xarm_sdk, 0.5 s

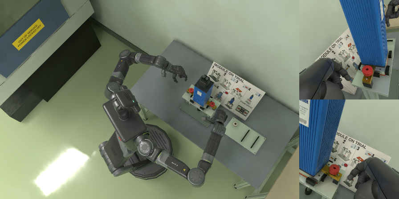R 507 -243 309, 1 34 -94, 90 41 16, 30, tips 15 15 124, 15 78 126, 6 43 74, -10 41 66, -21 39 59. L 464 89 309, -1 -35 -94, -88 45 -16, 30, tips 15 -15 124, 15 -78 125, 6 -43 74, -10 -40 66, -22 -39 59. Base. Camera -2 -597 2026, 11 37 -92, 85 -52 -10
right.set_servo_cartesian([507.4, -243.2, 308.9, 170.5, -17.7, 117.5])
right.set_gripper_position(264)
right.move_thumb(14.5, 15.5, 124.3)
right.move_index(15.2, 77.6, 125.7)
right.move_middle(6.2, 43.1, 73.9)
right.move_ring(-9.5, 40.7, 66.3)
right.move_little(-21.1, 38.6, 59.4)
left.set_servo_cartesian([464.3, 88.8, 308.7, -170.4, -18.0, -120.1])
left.set_gripper_position(267)
left.move_thumb(15.3, -15.4, 124.5)
left.move_index(15.2, -77.8, 125.3)
left.move_middle(6.0, -43.4, 73.8)
left.move_ring(-10.0, -39.9, 66.0)
left.move_little(-21.6, -39.5, 59.4)
base.move(0.0, 0.0, 0.0)

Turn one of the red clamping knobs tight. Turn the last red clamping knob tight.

finish()
